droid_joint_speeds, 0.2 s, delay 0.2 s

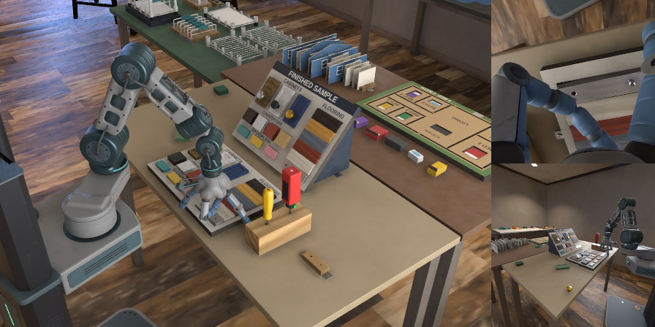R joints -33 88 18 128 0 34 -76, 371 -161 45, 0 0 -100, 94 35 0, 1, tips 0 -10 128, 108 0 150, 0 10 127, -109 0 150. Torso joints 575. Base. Camera -488 -1103 1137, 59 56 -58, 68 -73 -1

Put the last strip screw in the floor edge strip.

[-0.01, -0.01, 0.03, 0.01, 0.02, -0.04, -0.02, 1.00, 0.000, 0.000, 0.000, 0.000, 0.000, 0.000, 0.000, 0.000, 0.000, 0.000, 0.000, 0.000, 0.000, 0.000, 0.000, 0.00]
